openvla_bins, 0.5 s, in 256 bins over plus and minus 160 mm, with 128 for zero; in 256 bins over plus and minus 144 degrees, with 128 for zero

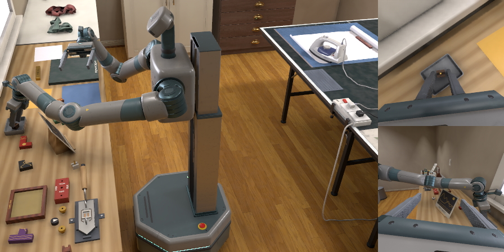R -556 -288 1998, -5 75 -66, -99 4 12, 128. L -863 -20 2034, -39 69 62, 27 -56 79, 38. Base. Camera 2016, 1 -81 -58

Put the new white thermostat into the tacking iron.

128 128 128 128 128 128 255 159 82 65 128 123 123 99 128 128 128
